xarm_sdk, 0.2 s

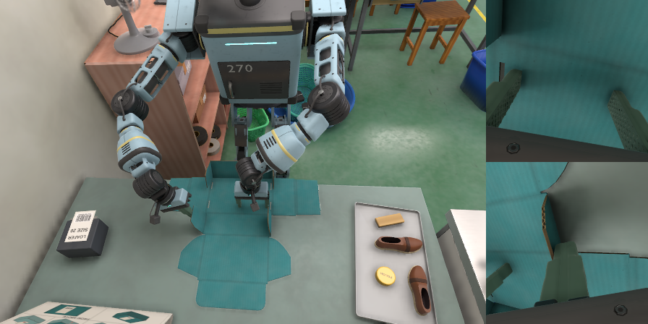R 572 -201 397, -1 41 -91, 2 -91 -41, 0. L 501 10 355, 0 0 -100, 2 -100 0, 89. Base. Camera 1006 110 1280, -60 -13 -79, -10 99 -9
right.set_servo_cartesian([571.8, -200.8, 397.2, -155.5, -0.2, 1.4])
right.set_gripper_position(0)
left.set_servo_cartesian([501.3, 10.3, 354.8, -180.0, 0.1, 1.0])
left.set_gripper_position(689)
base.move(0.0, 0.0, 0.0)

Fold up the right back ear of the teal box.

right.set_servo_cartesian([572.1, -167.2, 393.6, -154.5, -0.2, 1.3])
right.set_gripper_position(4)
left.set_servo_cartesian([499.6, 12.3, 341.9, -179.6, 0.5, 0.7])
left.set_gripper_position(692)
base.move(0.0, -0.2, 0.0)
